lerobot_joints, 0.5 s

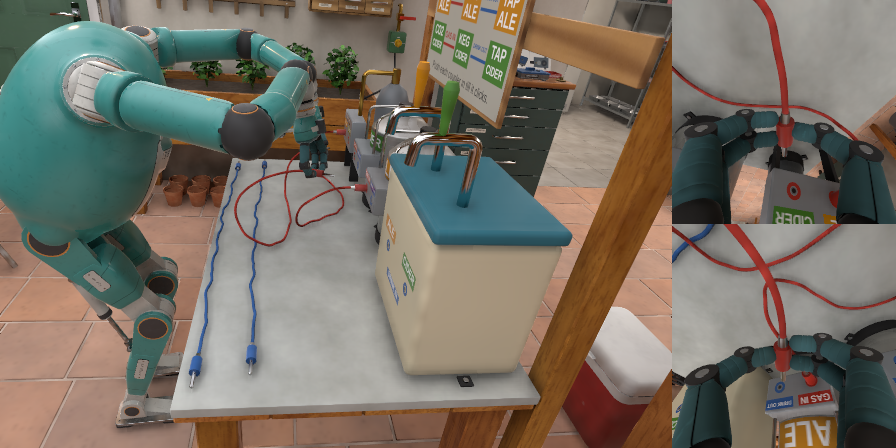R joints 92 65 -56 115 76 -102 8, 505 -213 918, 22 -17 -96, 51 86 -3, 11, tips 0 -15 129, 12 13 130, -12 12 131. L joints 108 47 -79 93 80 -80 -8, 567 71 870, 22 1 -98, -19 98 -3, 11, tips 0 16 129, 12 -13 130, -12 -12 130. Torso joints 412. Base. Camera 277 -1194 1359, 25 83 -49, 97 -24 8
{"right_j1.pos": 92.2, "right_j2.pos": 65.0, "right_j3.pos": -56.4, "right_j4.pos": 114.9, "right_j5.pos": 75.5, "right_j6.pos": -101.9, "right_j7.pos": 8.1, "right_grip.pos": 9, "right_thumb_x.pos": 0.0, "right_thumb_y.pos": -15.5, "right_thumb_z.pos": 129.0, "right_index_x.pos": 11.5, "right_index_y.pos": 13.2, "right_index_z.pos": 130.2, "right_middle_x.pos": -11.5, "right_middle_y.pos": 12.3, "right_middle_z.pos": 130.5, "left_j1.pos": 107.7, "left_j2.pos": 47.0, "left_j3.pos": -79.3, "left_j4.pos": 93.0, "left_j5.pos": 80.3, "left_j6.pos": -80.0, "left_j7.pos": -7.9, "left_grip.pos": 9, "left_thumb_x.pos": 0.0, "left_thumb_y.pos": 15.6, "left_thumb_z.pos": 128.7, "left_index_x.pos": 11.5, "left_index_y.pos": -13.2, "left_index_z.pos": 129.8, "left_middle_x.pos": -11.5, "left_middle_y.pos": -12.4, "left_middle_z.pos": 130.2, "t1.pos": 412.4, "forward.pos": 0.0, "left.pos": 0.0, "turn_left.pos": 0.0}

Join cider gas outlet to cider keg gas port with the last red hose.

{"right_j1.pos": 99.2, "right_j2.pos": 47.4, "right_j3.pos": -59.4, "right_j4.pos": 103.0, "right_j5.pos": 74.0, "right_j6.pos": -100.3, "right_j7.pos": -0.4, "right_grip.pos": 0, "right_thumb_x.pos": 0.0, "right_thumb_y.pos": -4.3, "right_thumb_z.pos": 122.9, "right_index_x.pos": 11.5, "right_index_y.pos": 2.2, "right_index_z.pos": 124.1, "right_middle_x.pos": -11.5, "right_middle_y.pos": 0.4, "right_middle_z.pos": 123.5, "left_j1.pos": 107.0, "left_j2.pos": 51.4, "left_j3.pos": -77.7, "left_j4.pos": 92.0, "left_j5.pos": 82.7, "left_j6.pos": -77.9, "left_j7.pos": -24.5, "left_grip.pos": 0, "left_thumb_x.pos": 0.0, "left_thumb_y.pos": 3.6, "left_thumb_z.pos": 122.0, "left_index_x.pos": 11.5, "left_index_y.pos": -2.4, "left_index_z.pos": 123.3, "left_middle_x.pos": -11.5, "left_middle_y.pos": -2.5, "left_middle_z.pos": 124.9, "t1.pos": 411.3, "forward.pos": 0.1, "left.pos": 0.0, "turn_left.pos": 0.0}
